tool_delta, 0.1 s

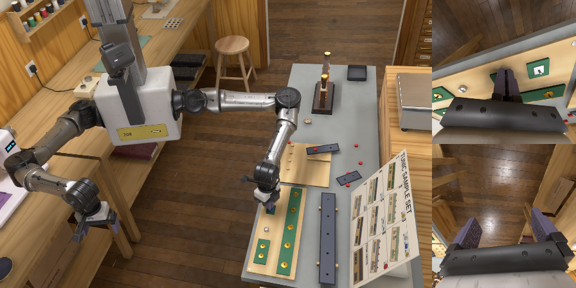R -504 1007 767, 0 100 0, -100 0 -1, 94. L 54 1208 974, 0 100 0, 71 0 70, 3. Base. Camera 1243, -8 66 74, 99 12 0

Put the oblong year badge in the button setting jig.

L500500506500500500497
